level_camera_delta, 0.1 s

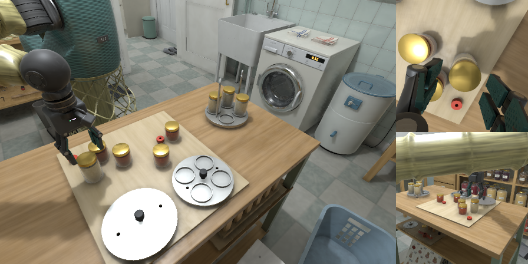R -307 435 422, 1 100 0, -66 1 -75, 66. Base. Camera 565, 2 65 76, 100 -3 0

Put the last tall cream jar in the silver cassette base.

R497502497499500501500 B500500500
